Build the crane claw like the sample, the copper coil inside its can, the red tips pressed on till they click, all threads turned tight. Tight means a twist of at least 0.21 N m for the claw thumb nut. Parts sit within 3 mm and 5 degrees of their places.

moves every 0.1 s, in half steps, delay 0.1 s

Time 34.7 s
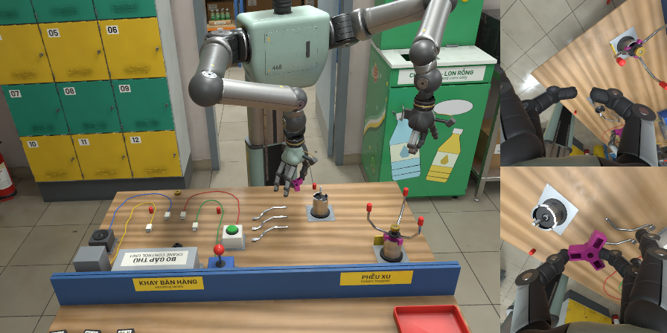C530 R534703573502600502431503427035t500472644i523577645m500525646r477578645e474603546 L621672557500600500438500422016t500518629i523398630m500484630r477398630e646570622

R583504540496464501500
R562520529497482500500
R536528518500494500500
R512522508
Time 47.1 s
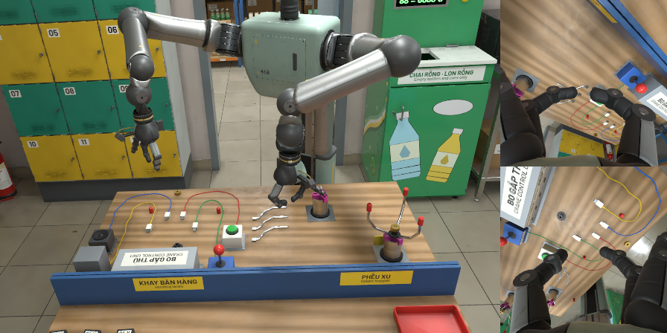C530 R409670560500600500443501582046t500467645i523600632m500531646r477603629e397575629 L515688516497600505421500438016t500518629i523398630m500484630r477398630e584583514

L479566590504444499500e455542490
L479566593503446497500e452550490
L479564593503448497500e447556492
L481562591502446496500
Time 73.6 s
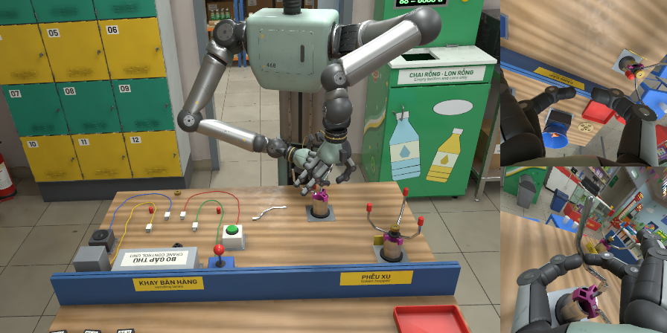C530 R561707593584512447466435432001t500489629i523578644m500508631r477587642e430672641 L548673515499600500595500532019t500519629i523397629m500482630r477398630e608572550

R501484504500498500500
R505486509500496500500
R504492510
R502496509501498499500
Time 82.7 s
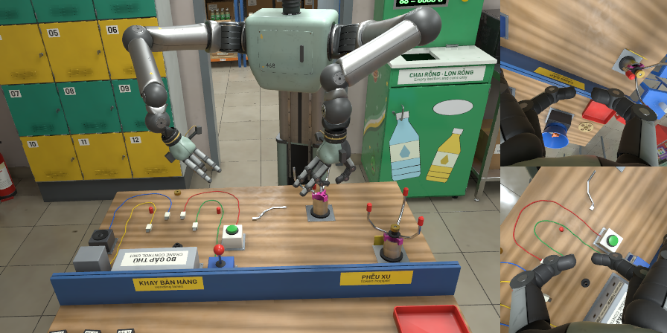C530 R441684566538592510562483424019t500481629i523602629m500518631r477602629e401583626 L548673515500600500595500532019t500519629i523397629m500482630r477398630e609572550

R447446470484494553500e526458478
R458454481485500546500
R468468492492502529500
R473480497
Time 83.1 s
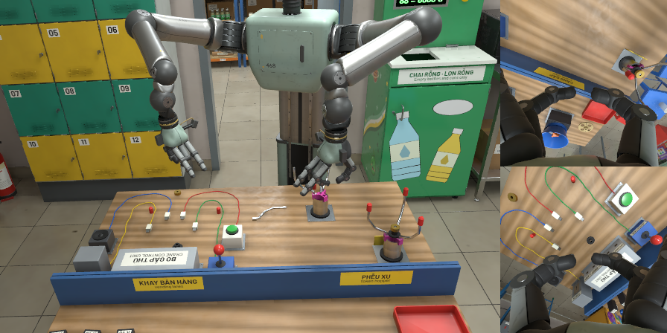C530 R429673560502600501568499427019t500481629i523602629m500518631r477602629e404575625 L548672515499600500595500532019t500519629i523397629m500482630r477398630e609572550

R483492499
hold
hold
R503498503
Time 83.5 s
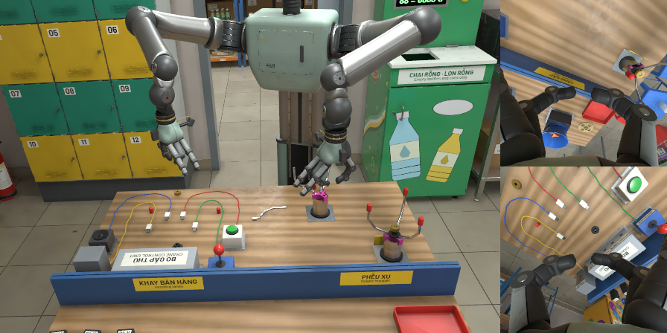C530 R426672559500600500568500426019t500481629i523602629m500518631r477602629e404574625 L548673515500600500595500532019t500519629i523397629m500482630r477398630e609572550

hold
hold
hold
R503498503
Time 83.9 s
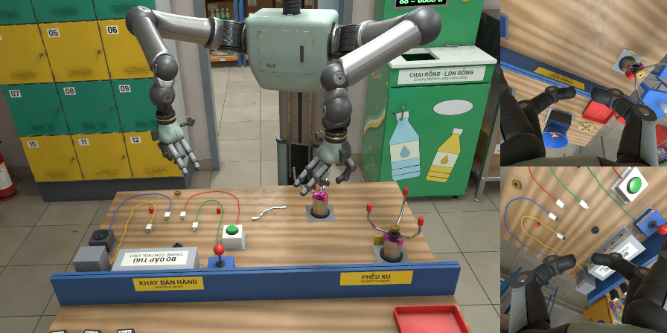C530 R426672560500600500568500426019t500481629i523602629m500518631r477602629e404574625 L548672515499600500595500532019t500519629i523397629m500482630r477398630e609572550

hold
R501498501
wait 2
B500497502
B502487509
B506474519
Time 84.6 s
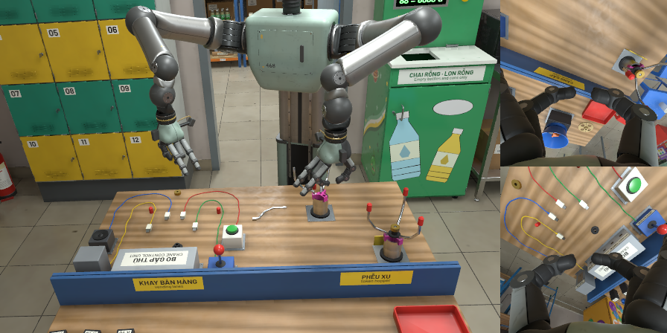C530 R427671559500600500568500427019t500481629i523602629m500518631r477602629e403574624 L548673515499600500594501533019t500519629i523397629m500482630r477398630e608572551

B509461528
B512451535
B514445539
B514442541
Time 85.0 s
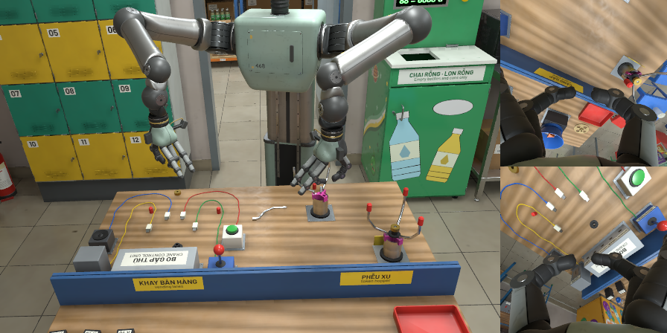C530 R420671553500600500573500432019t500481629i523602629m500518631r477602629e392574617 L545673518499600500592501540019t500519629i523397629m500482630r477398630e601572558

B513444540
B512451536
B510460530
B507471522
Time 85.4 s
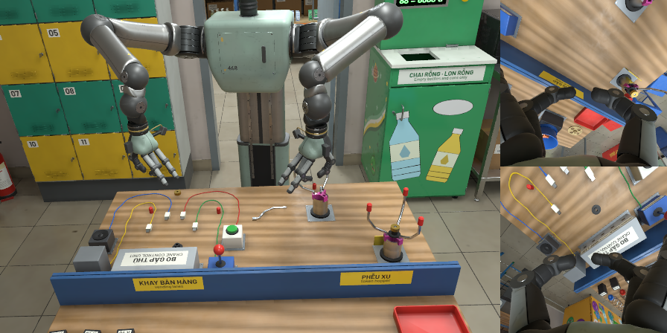C530 R407672541500600500582500442019t500481629i523602629m500518631r477602629e371574599 L535672523500600500586500552019t500519629i523397629m500482630r477398630e587572571

B504483513
hold
hold
hold
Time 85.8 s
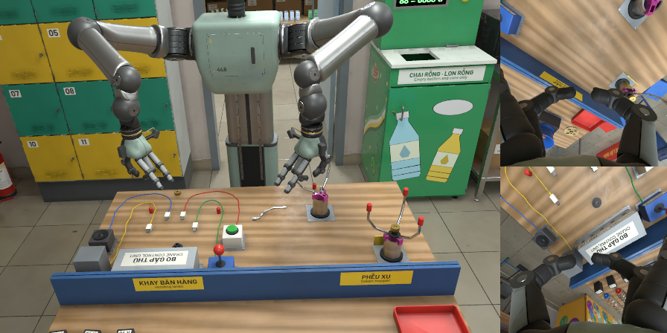C530 R405672538500600501584500445019t500481629i523602629m500518631r477602629e368574596 L534672524500600500584500554019t500519629i523397629m500482630r477398630e585572573

hold
hold
hold
L492504512500502500500m500501500
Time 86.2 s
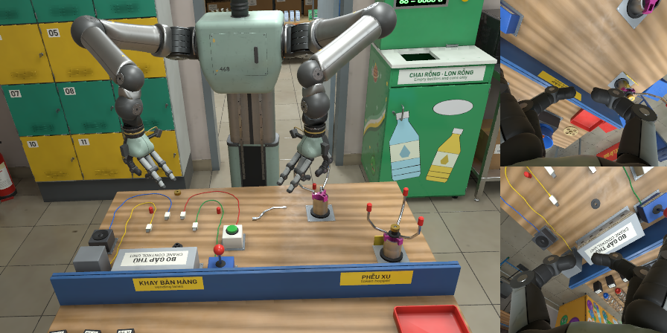C530 R406671538500600500584500445019t500481629i523602629m500518631r477602629e368574596 L535673524499600500584500554019t500519629i523397629m500482630r477398630e585572573

L489512524501508499500t500497498i500502502m500505498r500501500
L487524533503524497500t500499500i500501500m500501500r500500499
L480538543506540497500t500497499i500501501m500503499r500500499
L472554555506550497500t500500501i500499499m500499501r500498499e483534478
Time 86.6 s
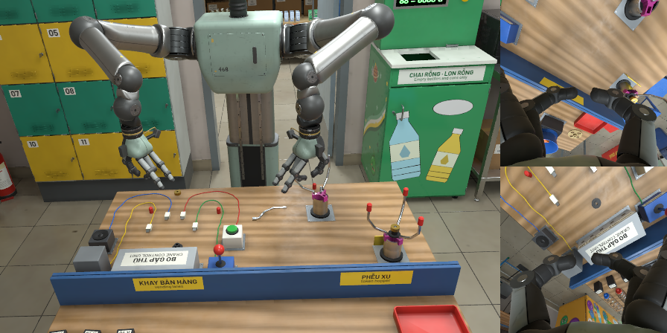C530 R406671538500600500584500445019t500481629i523602629m500518631r477602629e368574596 L532677530501600502590498543015t500518628i523399630m500485630r477399630e583573571

L465570568507556499500r500499500e481544474
L462576573507554499500
L461576579506552500500
L461576582503550503500
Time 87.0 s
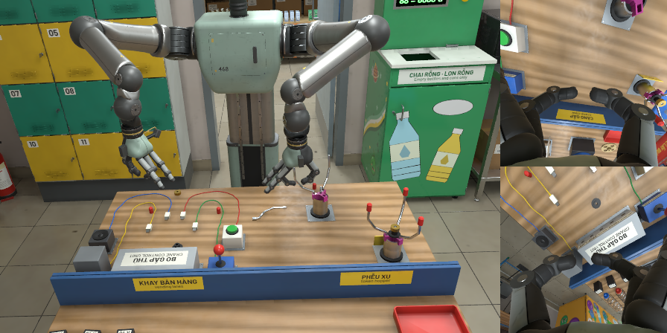C530 R406671538500600500584500445019t500481629i523602629m500518631r477602629e368574596 L525690542504600506600496508015t500517629i523398629m500484630r477397629e580580567

L460574583501550504500
L458574585501550504500e464566476
L460572583500550503500e466574477
L460574586500554506500e464584482
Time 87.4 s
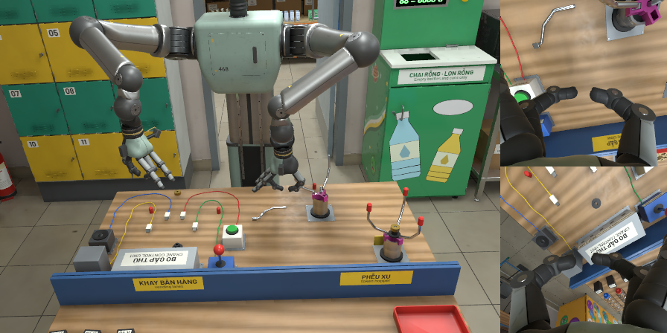C530 R406672538500600500584500445019t500481629i523602629m500518631r477602629e368574596 L515709563504600506594498465015t500517629i523397629m500484630r477398630e570596560

Re504498496 L461570582498556507500e460576486
L463568578495556507500e451566488
L467564568493554507500e449560492
L475562556494542505500e472572502
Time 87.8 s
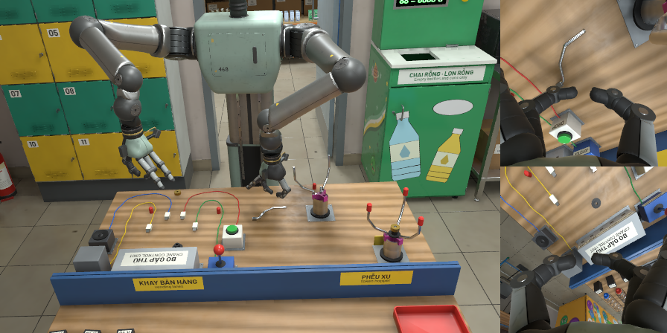C530 R406671538500600500584500445019t500481629i523602629m500518631r477602629e368574596 L506725580502600502571500429015t500517629i523397629m500484630r477398630e560611558

L484558539497524503500e488572508
L493546522499510501500
L498530507
L501514501
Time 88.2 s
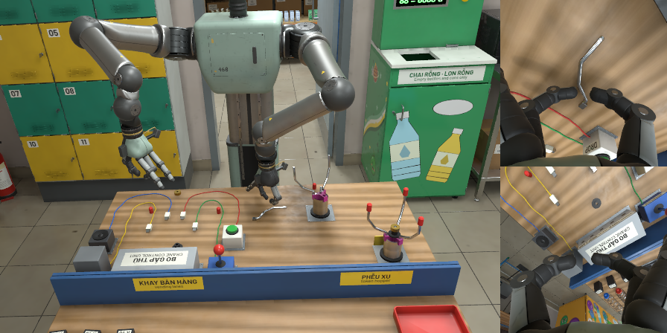C530 R405671538500600500584500445019t500481629i523602629m500518631r477602629e368574596 L503736587501600500558499419015t500517629i523397629m500484630r477398630e557622559

hold
L501498501
hold
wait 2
L504498502
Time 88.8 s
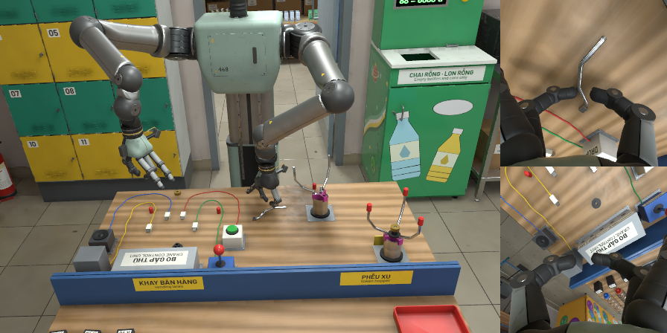C530 R405671538500600500584500445019t500481629i523602629m500518631r477602629e368574596 L503737587501600500559500419015t500517629i523397629m500484630r477398630e557623559

L506498500
L506500500
hold
hold
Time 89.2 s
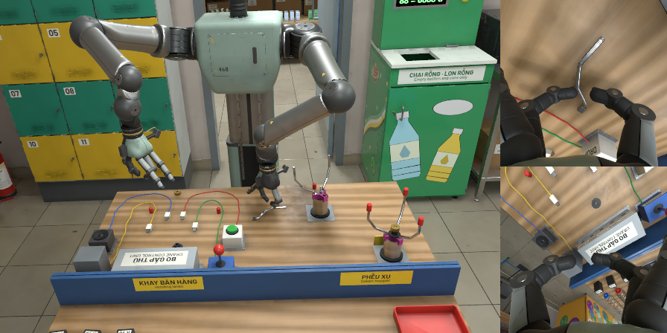C530 R405671538500600500584500445019t500481629i523602629m500518631r477602629e368574596 L503738586501600500559500419015t500517629i523397629m500484630r477398630e558622559

hold
Rt500498503m500502502
Rt500486512m500513511
Rt500468518m500534517
Rt500454514m500543513
Rt500456505m500538505
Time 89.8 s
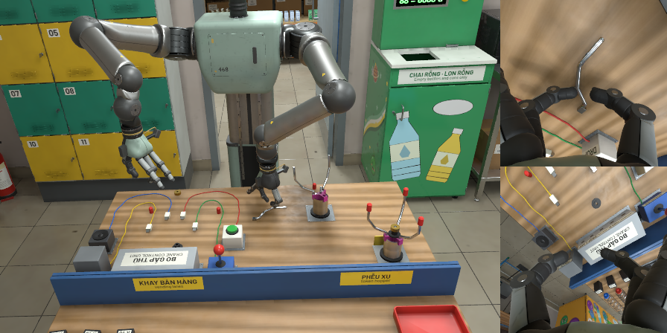C530 R405672538500600500584500445075t500455646i523602629m500548648r477602629e368574596 L503738586501600500559500419015t500517629i523397629m500484630r477398630e558622559

Rm500526499
Rt500484497
hold
hold
